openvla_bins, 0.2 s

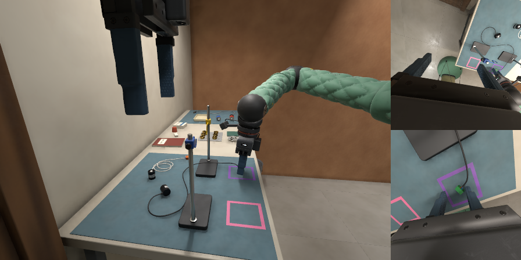R 159 128 662, -7 94 34, 37 -29 88, 45. L -50 -45 240, 3 95 30, 11 -30 95, 110. Base. Camera 357, -3 -95 -31

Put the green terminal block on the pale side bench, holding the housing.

130 105 120 128 128 128 104 128 128 128 128 128 128 255 128 128 128
